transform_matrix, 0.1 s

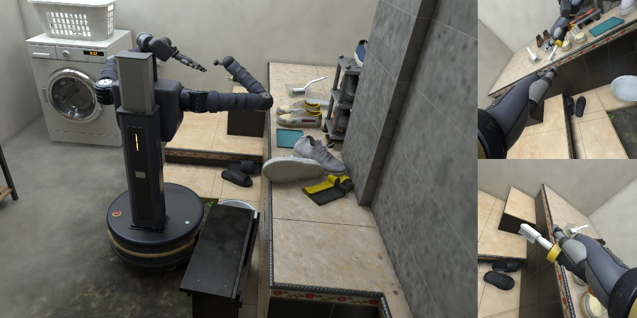R 517 -375 832, 17 -12 -98, 89 -41 21, 0, tips 65 96 78, 21 42 88, 5 38 83, -11 38 76, -29 41 67. L 537 -64 856, -10 -17 -98, -24 96 -14, 28, tips 55 -104 75, 27 -140 101, 4 -154 102, -18 -145 98, -40 -123 85. Base. Camera -1480 -554 1564, 85 6 -53, 11 -99 6
right matrix: 0.427 0.888 0.172 0.517 0.904 -0.412 -0.117 -0.375 -0.033 0.206 -0.978 0.832; gripper: 0.000; thumb: 0.065 0.096 0.078; index: 0.021 0.042 0.088; middle: 0.005 0.038 0.083; ring: -0.011 0.038 0.076; little: -0.029 0.041 0.067
left matrix: -0.965 -0.241 -0.101 0.537 -0.222 0.961 -0.166 -0.064 0.137 -0.137 -0.981 0.856; gripper: 0.028; thumb: 0.055 -0.104 0.075; index: 0.027 -0.140 0.101; middle: 0.004 -0.154 0.102; ring: -0.018 -0.145 0.098; little: -0.040 -0.123 0.085
base: 0.000 0.000 0.000

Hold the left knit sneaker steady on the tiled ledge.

right matrix: 0.427 0.888 0.172 0.516 0.904 -0.412 -0.117 -0.375 -0.033 0.206 -0.978 0.833; thumb: 0.064 0.095 0.080; index: 0.021 0.041 0.082; middle: 0.005 0.038 0.076; ring: -0.011 0.037 0.072; little: -0.029 0.041 0.066
left matrix: -0.965 -0.242 -0.102 0.537 -0.224 0.961 -0.164 -0.064 0.138 -0.135 -0.981 0.856; gripper: 0.029; thumb: 0.056 -0.104 0.075; index: 0.027 -0.144 0.097; middle: 0.004 -0.153 0.102
base: -0.005 0.000 -0.012
